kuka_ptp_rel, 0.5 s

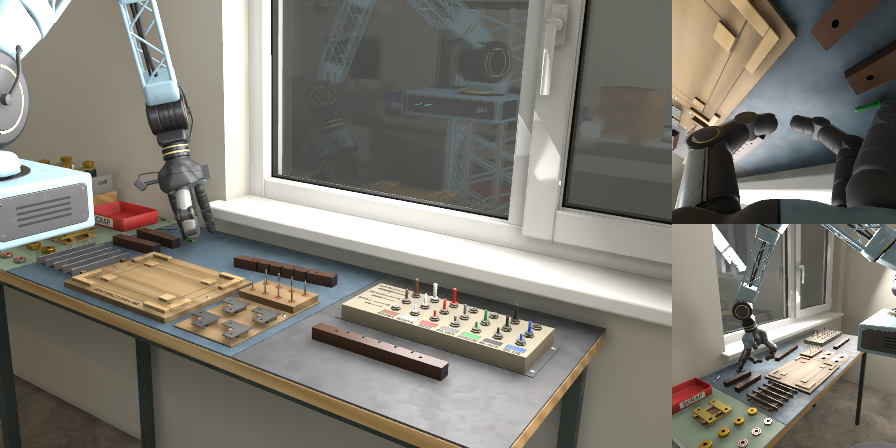R joints -22 47 -1 109 -25 39 2, 619 131 48, -8 -33 -94, 75 60 -28, 15, tips 0 -20 158, 30 123 158, 0 18 160, -30 125 157. Torso joints 513. Camera -450 -945 509, 80 53 -27, 55 -83 2

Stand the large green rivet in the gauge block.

PTP_REL {A1 2.31, A2 -1.83, A3 -1.86, A4 5.25, A5 -1.83, A6 -4.29, A7 -1.31}
SET_index({index_x 0.0, index_y 1.2, index_z -1.2})
